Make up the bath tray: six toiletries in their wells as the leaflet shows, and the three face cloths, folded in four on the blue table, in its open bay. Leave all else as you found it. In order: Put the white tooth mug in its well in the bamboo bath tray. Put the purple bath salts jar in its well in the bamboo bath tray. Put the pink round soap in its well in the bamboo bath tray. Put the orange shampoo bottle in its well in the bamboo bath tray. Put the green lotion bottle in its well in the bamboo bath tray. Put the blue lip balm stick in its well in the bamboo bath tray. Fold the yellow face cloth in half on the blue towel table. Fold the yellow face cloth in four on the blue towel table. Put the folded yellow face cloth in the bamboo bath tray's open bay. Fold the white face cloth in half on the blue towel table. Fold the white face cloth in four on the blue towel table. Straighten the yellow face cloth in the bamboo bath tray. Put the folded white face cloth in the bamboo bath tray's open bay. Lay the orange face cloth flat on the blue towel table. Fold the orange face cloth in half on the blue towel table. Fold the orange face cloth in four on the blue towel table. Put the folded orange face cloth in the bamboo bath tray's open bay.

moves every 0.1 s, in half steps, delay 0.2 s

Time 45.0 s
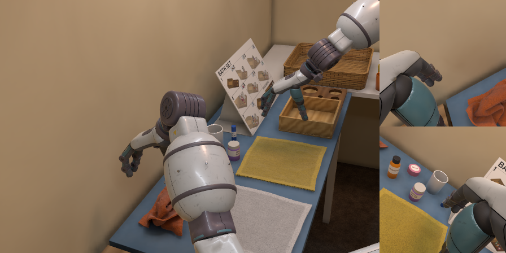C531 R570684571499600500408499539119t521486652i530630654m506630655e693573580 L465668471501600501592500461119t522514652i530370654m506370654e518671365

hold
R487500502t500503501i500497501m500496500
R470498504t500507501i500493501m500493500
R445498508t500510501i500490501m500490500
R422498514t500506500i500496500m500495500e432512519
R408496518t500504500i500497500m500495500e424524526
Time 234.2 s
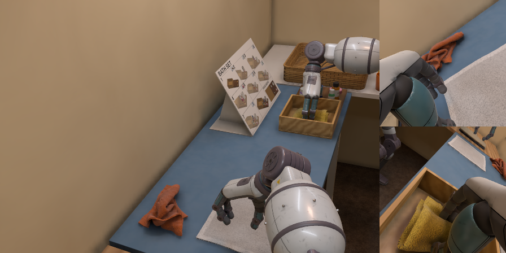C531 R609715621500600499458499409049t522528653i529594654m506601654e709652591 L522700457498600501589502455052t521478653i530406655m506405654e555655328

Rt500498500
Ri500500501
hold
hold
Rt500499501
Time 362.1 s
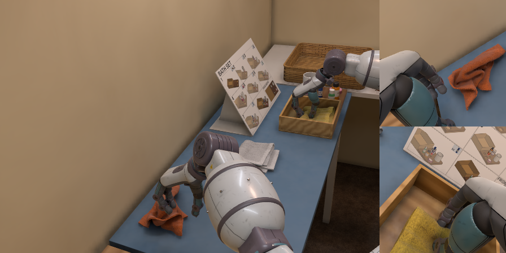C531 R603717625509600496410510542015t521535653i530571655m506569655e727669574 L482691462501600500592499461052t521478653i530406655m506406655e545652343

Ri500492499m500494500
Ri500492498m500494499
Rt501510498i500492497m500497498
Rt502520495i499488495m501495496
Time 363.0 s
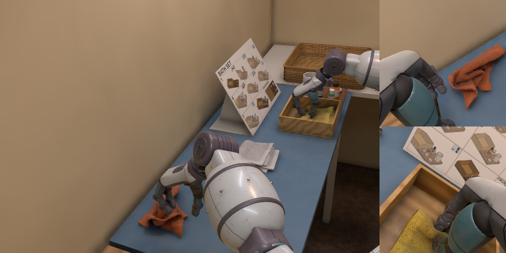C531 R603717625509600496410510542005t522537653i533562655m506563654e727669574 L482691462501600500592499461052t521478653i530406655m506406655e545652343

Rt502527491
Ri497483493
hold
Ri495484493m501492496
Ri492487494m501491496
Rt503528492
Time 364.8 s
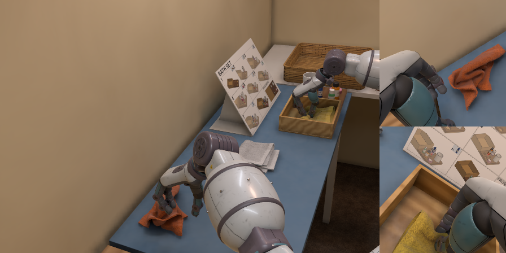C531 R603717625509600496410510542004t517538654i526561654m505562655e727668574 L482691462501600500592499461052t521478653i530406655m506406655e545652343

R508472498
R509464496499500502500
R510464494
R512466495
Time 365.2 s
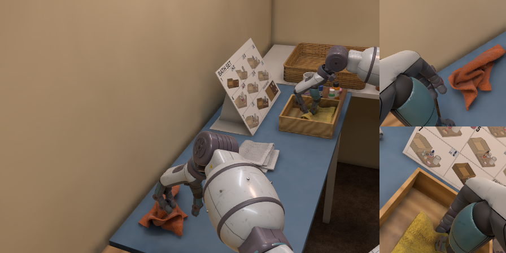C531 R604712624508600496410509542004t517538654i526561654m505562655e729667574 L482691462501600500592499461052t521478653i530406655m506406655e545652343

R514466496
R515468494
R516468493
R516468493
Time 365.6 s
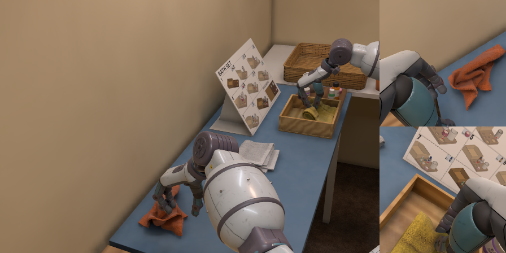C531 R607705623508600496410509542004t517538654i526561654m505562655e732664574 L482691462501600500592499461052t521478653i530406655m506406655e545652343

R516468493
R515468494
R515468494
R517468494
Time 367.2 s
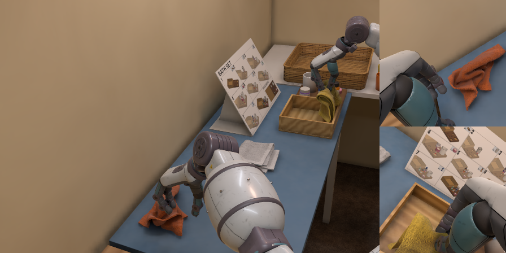C531 R617685619508600496410509542003t517538654i526561654m505562655e739660573 L482691462501600500592499461052t521478653i530406655m506406655e545652343

hold
hold
hold
hold
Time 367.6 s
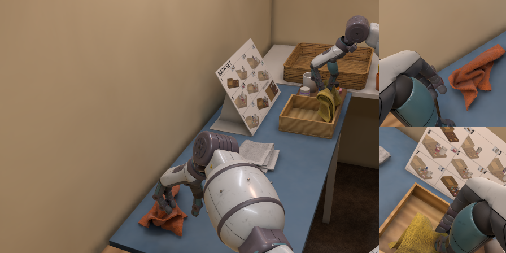C531 R617684619508600496410509542003t517538654i526561654m505562655e739660573 L482691462501600500592499461052t521478653i530406655m506406655e545652343

hold
hold
R501490498
R504480497
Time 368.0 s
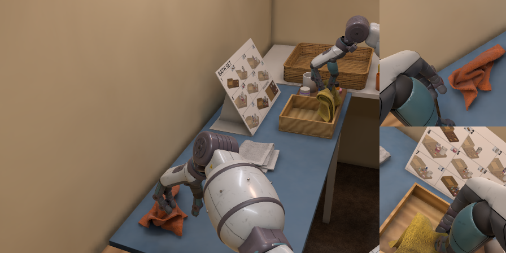C531 R617685619508600495410509542003t517538654i526561654m505562655e739660573 L482691462501600500592499461052t521478653i530406655m506406655e545652343

R506466497
R509460496502498501500
R513456493
R519458490501500498500
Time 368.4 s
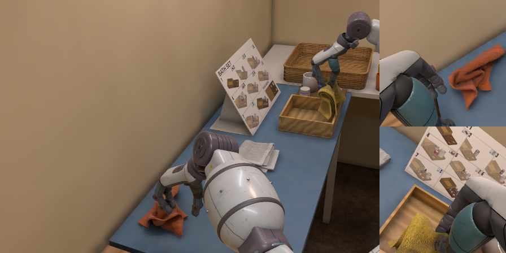C531 R618680618508600496410509542003t517538654i526561654m505562655e739659574 L482691462501600500592499461052t521478653i530406655m506406655e545652343

R527464488
R534474484
R540484481
R545492481
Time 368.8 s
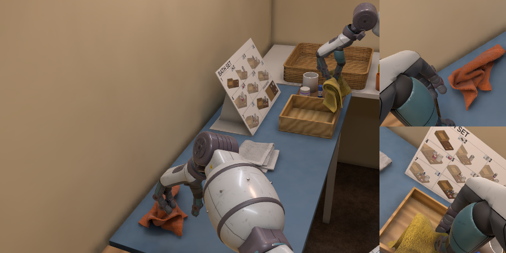C531 R623671616508600497410509542003t518538654i526562654m505562655e742659573 L482691462501600500592499461052t521478653i530406655m506406655e545652343

R545496481
R545500481499500497500
R543500480
R543502480
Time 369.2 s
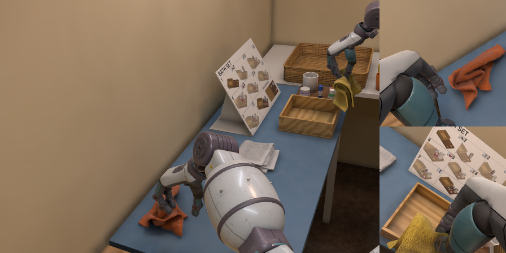C531 R631670612508600497410509542003t518538654i526562654m505562655e746662568 L482691462501600500592499461052t521478653i530406655m506406655e545652343

R542506482497500496500
R541514484497500494500
R530526487495500493500
R521538491496500491500
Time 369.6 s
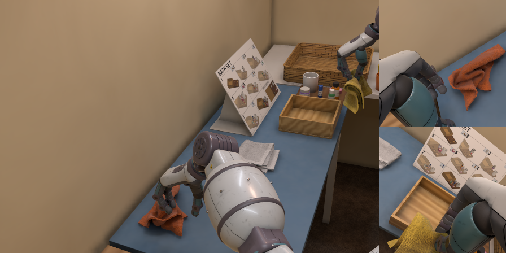C531 R641672608510599496410511542003t518538654i526561654m505562655e751666560 L482691462501600500592499461052t521478653i530406655m506406655e545652343

R508546498496500491500
R497546501497500489500
R485544506495500488500
R478542511495500488500
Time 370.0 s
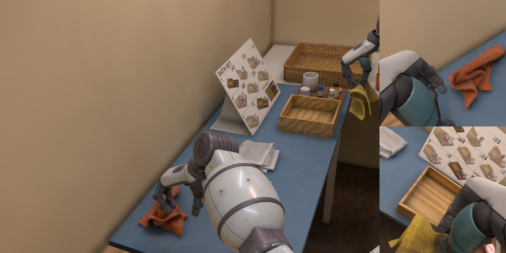C531 R644679607515599493410516541003t518538654i526561654m505561655e753666557 L482691462501600500592499461052t521478653i530406655m506406655e545652343

R470538513494500490500
R464532515496500491500
R462526515497500494500
R461524517497500494500
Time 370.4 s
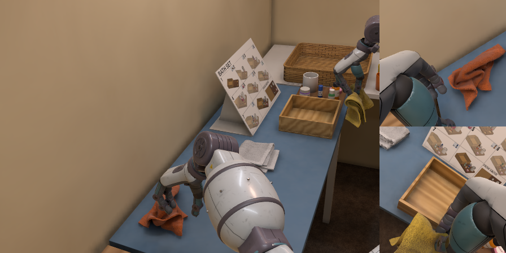C531 R638688609524597489412526540003t518537654i526561654m505561655e749662565 L482691462501600500592499461052t521478653i530406655m506406655e545652343

R458524518497500494500
R458522518498500495500
R458520518497500496500
R458516518499500497500
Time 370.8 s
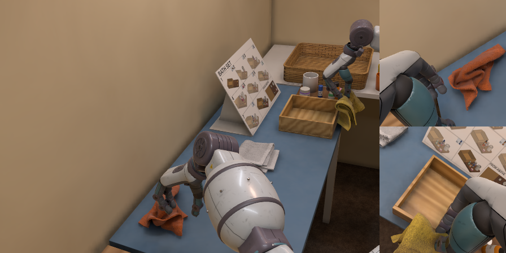C531 R631693612529595487414531540003t518537654i526561654m505561655e742657573 L482691462501600500592499461052t521478653i530406655m506406655e545652343

R456516517499500497500
R459514516
R467512514498500499500
R474508511
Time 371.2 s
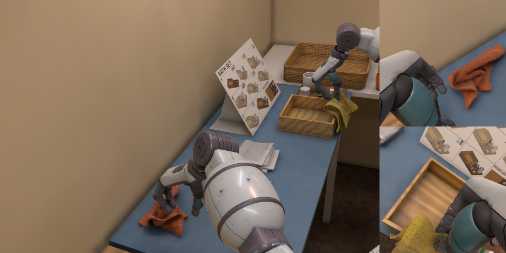C531 R622696616531594486415534539003t518537654i526561654m505561655e735653580 L482691462501600500592499461052t521478653i530406655m506406655e545652343

R485504506500500500500
hold
hold
hold
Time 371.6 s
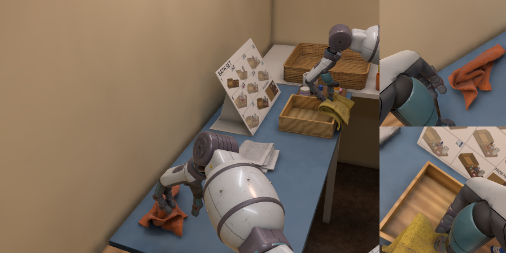C531 R619697618531594486415535539003t518537654i526561654m505561655e732652583 L482691462501600500592499461052t521478653i530406655m506406655e545652343

hold
hold
hold
hold
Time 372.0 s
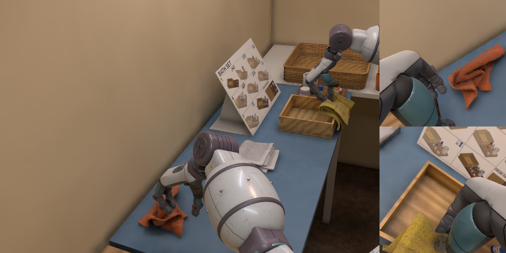C531 R619697617531594486415534539003t518537654i526561654m505561655e732652582 L482691462501600500592499461052t521478653i530406655m506406655e545652343

hold
hold
R497502501
R492504502
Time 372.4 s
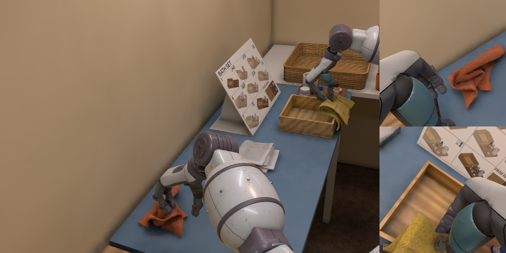C531 R619697617531594486415534539003t518537654i526561654m505561655e732652582 L482691462501600500592499461052t521478653i530406655m506406655e545652343

R485508506
R484508507
R482508508
R483510506
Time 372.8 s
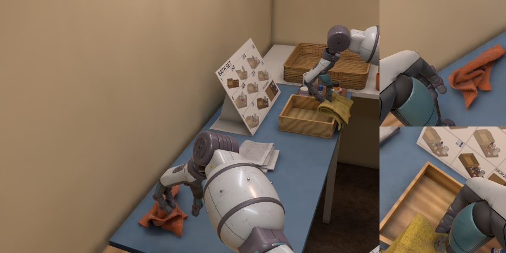C531 R617698618531594486415534539003t518537654i526561654m505561655e730651584 L482691462501600500592499461052t521478653i530406655m506406655e545652343

R482510508
R483510506
R482508508
R483510506
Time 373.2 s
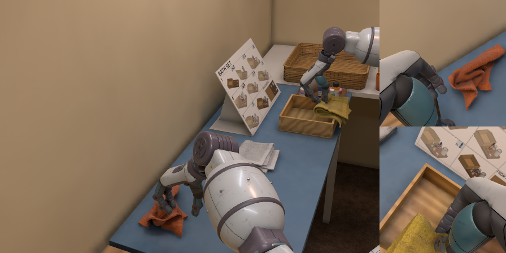C531 R613700620531594486415534539003t518537654i526561654m505561655e727651585 L482691462501600500592499461052t521478653i530406655m506406655e545652343

R484510507
R483510506
R482510508
R483512506
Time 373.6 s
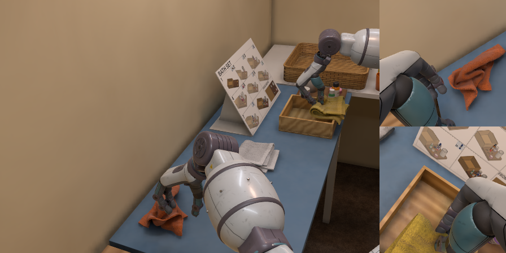C531 R610702621531594486415534539003t518537654i526561654m505561655e724652586 L482691462501600500592499461052t521478653i530406655m506406655e545652343

R484512507
R484510507
R487508507
R489506503
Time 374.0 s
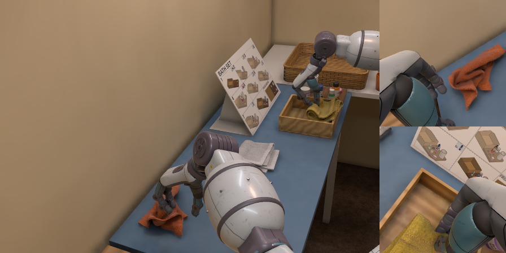C531 R606704623531594486415534539003t518537654i526561654m505561655e720653587 L482691462501600500592499461052t521478653i530406655m506406655e545652343

hold
R498502499
hold
hold
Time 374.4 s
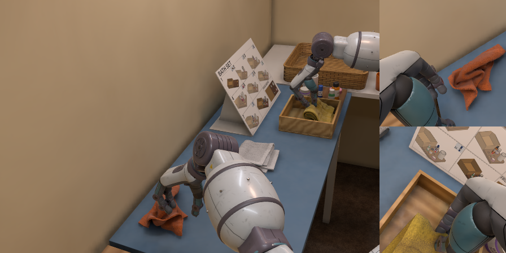C531 R605705623531594486415534539003t518537654i526561654m505561655e719654587 L482691462501600500592499461052t521478653i530406655m506406655e545652343

hold
R497502501501502503500
R494506503
R491512504502500505500
R487514507503500506500
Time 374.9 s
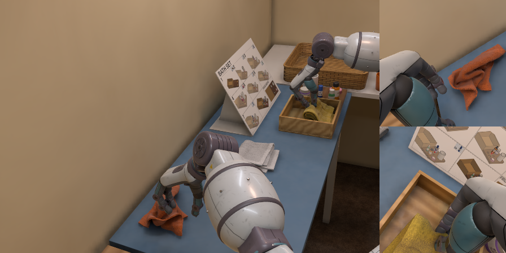C531 R605706623530594486414533540003t518537654i526561654m505561655e719654587 L482691462501600500592499461052t521478653i530406655m506406655e545652343

R485516506505500507500
R485516506504500509500
R485518506504500509500
R488518505505500512500
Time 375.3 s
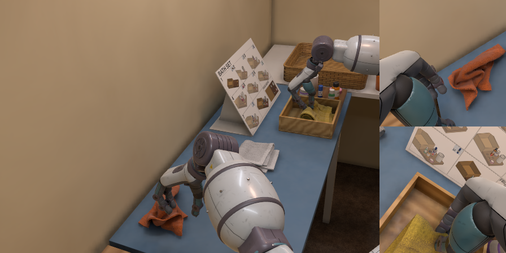C531 R602708624526596488413529540003t518537654i526561654m505561655e719656586 L482691462501600500592499461052t521478653i530406655m506406655e545652343

R488518505507500513500
R491518504507500516500
R494516503507502513500
R496512503504500509500
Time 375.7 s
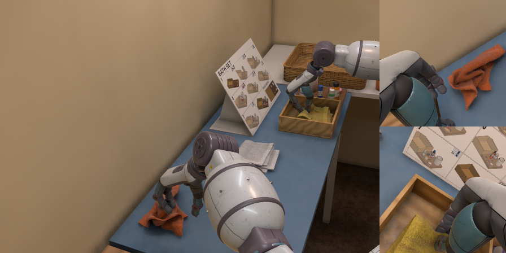C531 R599712626518598491411520541003t518538654i526561654m505561655e720660583 L482691462501600500592499461052t521478653i530406655m506406655e545652343

hold
R497502501501500503500
hold
hold
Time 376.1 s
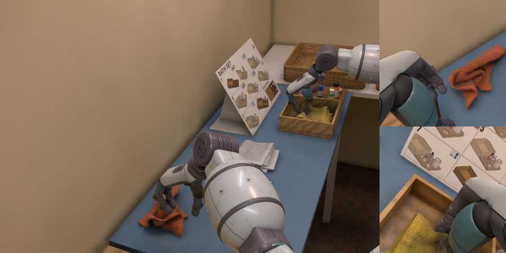C531 R598714626513599494410514542003t518538654i526561654m505561655e722663580 L482691462501600500592499461052t521478653i530406655m506406655e545652343

hold
Rt506526492i503485494m502494496
Rt505515496i503499499m501504498
R500498500t504502499i502514500m500515501
Rt502497500i501517501m500518500
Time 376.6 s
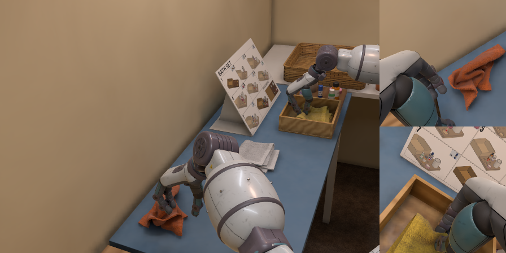C531 R598714626512599494410514542004t519538654i529562655m506563655e722663580 L482691462501600500592499461052t521478653i530406655m506406655e545652343

R497496501t502494500i501518501m500516500
R497496501i501512499m500512499
R500492500t500498500i500503499m500510500
R500488500m500507500
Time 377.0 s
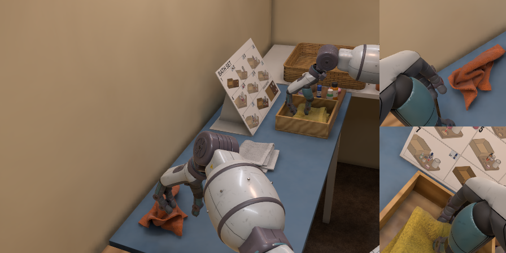C531 R598714626512599494410513542026t521535653i530583655m506580654e722663580 L482691462501600500592499461052t521478653i530406655m506406655e545652343

R501484498i500497500m500503500
R501480498m500497500
R503482499i500499500m500495500
R503482499
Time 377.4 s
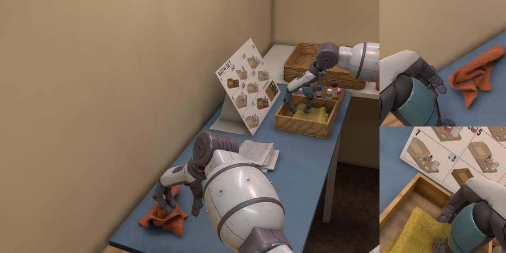C531 R598711626512599494410514542029t521534653i530581654m506586654e722662581 L482691462501600500592499461052t521478653i530406655m506406655e545652343

R503482499
R503484499
R502490501
hold
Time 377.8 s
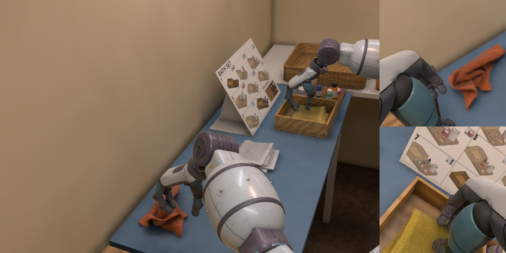C531 R598707626512599494410513542027t521534653i530581655m506582654e723660582 L482691462501600500592499461052t521478653i530406655m506406655e545652343

hold
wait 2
R502486497502500501500t500496500i500504500m500504500
R505470496503500504500t500493500i500508500m500507500
R505448491504500509500t500492500i500508500m500508500
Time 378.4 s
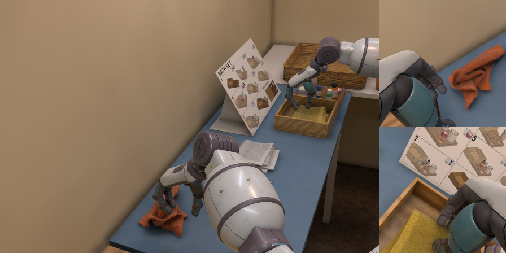C531 R599707626512599494410514542027t521534653i530581655m506582654e723660582 L482691462501600500592499461052t521478653i530406655m506406655e545652343

R502438485505500512500
R492436473507498513500
R483444465506498510500
R480458466505500507500
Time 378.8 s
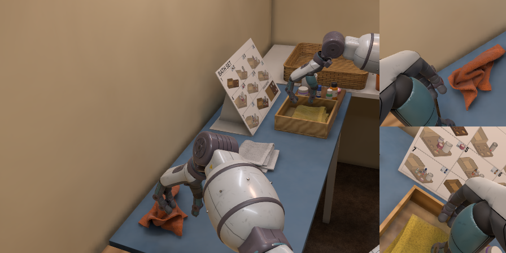C531 R599696624506600497410506542043t521526653i530590655m506590654e727659581 L482691462501600500592499461052t521478653i530406655m506406655e545652343

R484468475502500505500
R492484486
R497494496499500502500
hold
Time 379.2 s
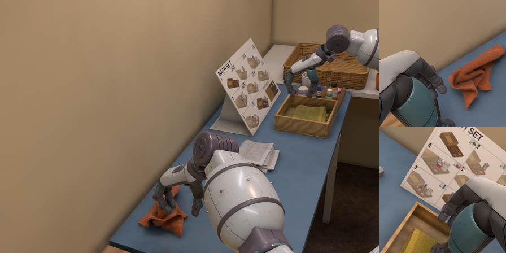C531 R595688618501600500409501542044t521526653i530590655m506590654e727659581 L482691462501600500592499461052t521478653i530406655m506406655e545652343

hold
hold
R488500489t500498500i500502500m500502500
R475502475
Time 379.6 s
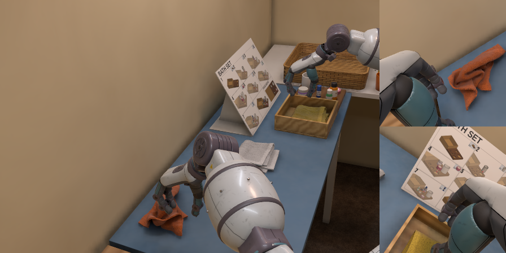C531 R595688618500600500409500542044t521526653i530590655m506590654e727659580 L482691462501600500592499461052t521478653i530406655m506406655e545652343

R461502460502502501500i500502500
R450502450
R444502444
R442502443
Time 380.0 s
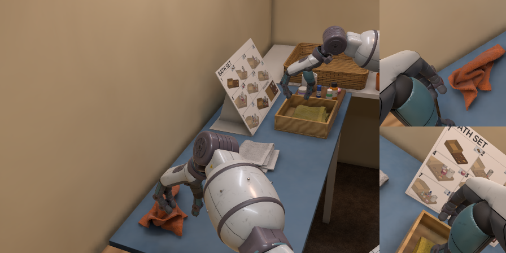C531 R588688610500600500410500543047t521524653i530592655m506592654e722660582 L482691462501600500592499461052t521478653i530406655m506406655e545652343

R443502441501500503500
R443502441
R445506442499502502500e441538490
R442508443499502502500
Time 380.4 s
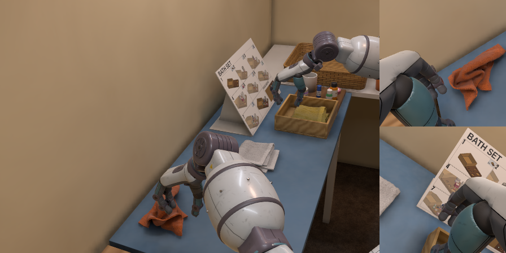C531 R578689600499600501410499543048t521524653i530592655m506592654e715663583 L482691462501600500592499461052t521478653i530406655m506406655e545652343

R442514445
R442518447
R443522450501500503500
R443526450
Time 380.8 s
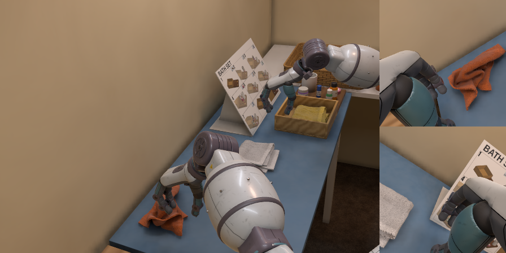C531 R565691588499600501410499544048t521524653i530592655m506592654e699672580 L482691462501600500592499461052t521478653i530406655m506406655e545652343

R443526450501502503500
R444526448
R444528448
R443528450
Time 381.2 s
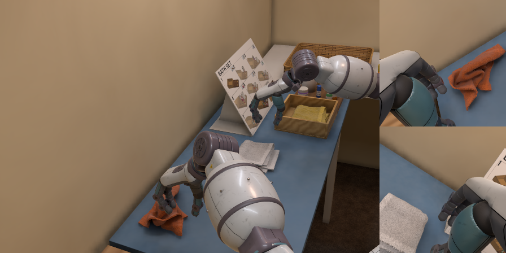C531 R554696578498600501411497545048t521524653i530592655m506592654e688679575 L482691462501600500592499461052t521478653i530406655m506406655e545652343

R446534454
R451542457502502501500
R465556469
R478566481
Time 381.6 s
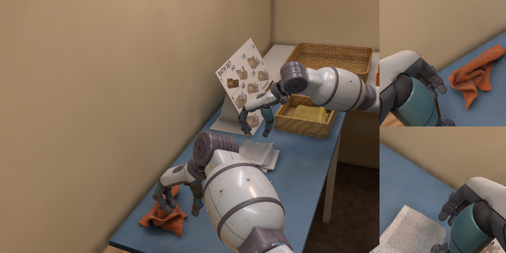C531 R543703568498600502411497545048t521524653i530592655m506592654e677686569 L482691462501600500592499461052t521478653i530406655m506406655e545652343

R492562493499500502500
R497548498
R500524500
hold
